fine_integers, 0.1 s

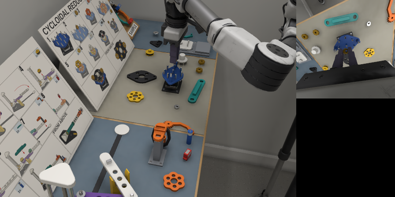R 608 101 115, -1 0 -100, 3 100 0, 16. Camera 399 1013 697, 24 -74 -63, -95 -32 2
60825,10129,11533,-513,-31362,27,1558

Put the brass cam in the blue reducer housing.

60720,10289,10363,-1079,-31350,-12,0
